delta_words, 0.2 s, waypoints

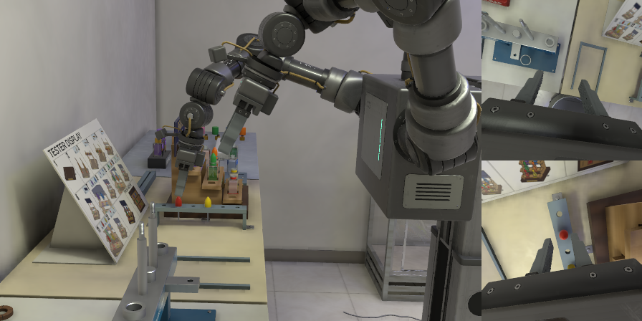R -153 423 1393, -21 98 0, 1 0 100, 32. L -20 196 939, -42 91 1, 2 0 100, 62. Base. Camera 529, 1 24 97, 100 -2 0

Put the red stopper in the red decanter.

R down 26 away 2 L right 0 tipaway 0 B499500500
